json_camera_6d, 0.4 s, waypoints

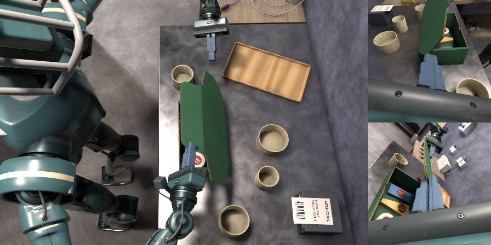R 18 67 935, 14 -86 50, 56 -35 -75, 2. L 91 -213 1126, 4 100 -3, -96 5 28, 0. Base. Camera 1971, 1 -41 -91
{"right": {"position": [0.018, 0.067, 0.935], "rotation": [-0.820, -0.379, -0.428, 0.555, -0.349, -0.755], "gripper": 0.002}, "left": {"position": [0.091, -0.213, 1.126], "rotation": [-0.281, -0.021, -0.959, -0.959, 0.045, 0.280], "gripper": 0.000}, "base": [0.000, 0.000, 0.000]}

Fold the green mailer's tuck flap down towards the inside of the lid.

{"right": {"position": [-0.003, 0.082, 0.967], "rotation": [-0.980, -0.117, 0.160, -0.100, -0.401, -0.910], "gripper": 0.000}, "left": {"position": [0.092, -0.214, 1.125], "rotation": [-0.277, -0.023, -0.961, -0.960, 0.048, 0.276], "gripper": 0.000}, "base": [0.000, 0.000, 0.000]}
